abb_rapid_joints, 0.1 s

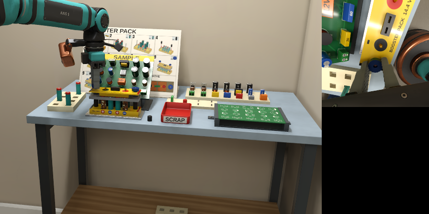R joints 19 -6 106 0 80 -136, 567 -174 959, 0 0 -100, -89 -46 0, 25. Camera -696 -525 1312, 94 9 -32, 10 -99 3
MoveAbsJ [18.9,-5.7,105.8,-0.1,79.9,-136.3], vmax, fine, tool0;
g_MoveTo 24.5;

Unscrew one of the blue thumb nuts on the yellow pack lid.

MoveAbsJ [18.8,-5.8,106.0,-0.2,79.6,-164.8], vmax, fine, tool0;
g_MoveTo 0.0;
